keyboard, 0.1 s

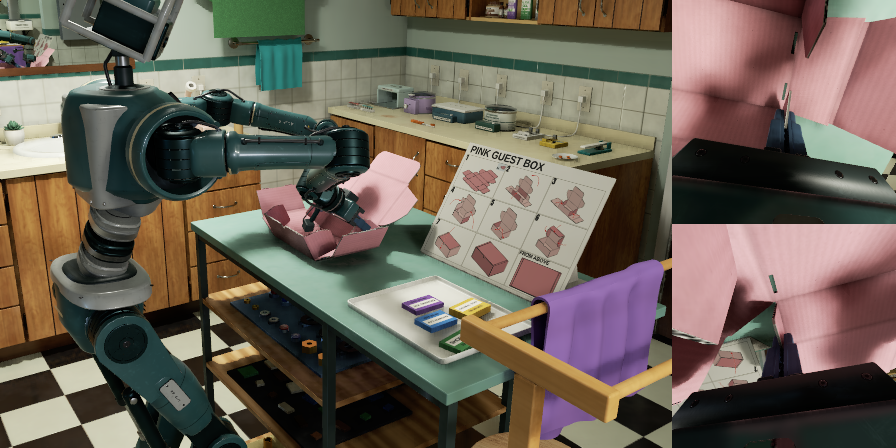R 72 577 1688, 60 66 45, -56 -4 82, 2. L -46 580 1866, -12 99 -11, -51 3 86, 3. Base. Camera 641, 0 32 95, 100 0 0

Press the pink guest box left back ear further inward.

R> x2 L> x2
